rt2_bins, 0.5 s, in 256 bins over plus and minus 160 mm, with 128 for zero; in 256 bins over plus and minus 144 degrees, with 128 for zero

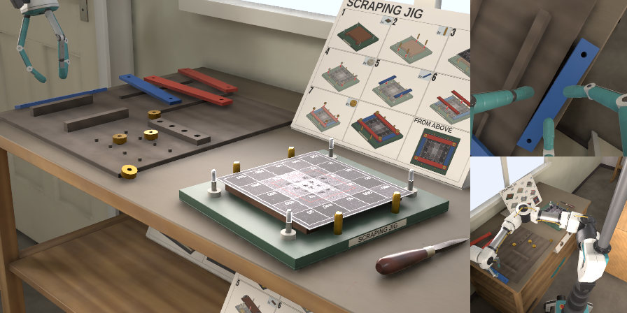R 599 -77 66, -16 -26 -95, 52 80 -30, 45, tips 0 -29 199, 25 15 200, -25 15 199. Base. Camera -891 -947 508, 90 26 -36, 28 -96 0

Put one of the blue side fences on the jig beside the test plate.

0 128 128 128 128 128 128 164 128 128 128 134 131 128 121 132 128 128 128 128
